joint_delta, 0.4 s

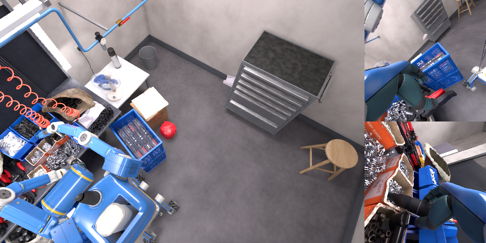R joints 79 16 -83 19 -30 27 82, 847 -21 126, 57 7 -82, 32 90 30, 36, tips 14 20 124, 22 71 125, 5 71 125. L joints 122 36 -141 119 65 14 31, 417 12 101, 0 0 -100, 3 100 0, 54, tips 15 -12 124, 21 -81 126, 4 -82 125. Torso joints 560. Base. Camera -360 -236 1559, 25 -33 -91, -81 -59 -1

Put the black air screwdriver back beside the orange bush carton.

R492502510501509506499486t504523494i499487497m499494498 L499502501502501498498501t500500500i500500500m500500500 B500500500
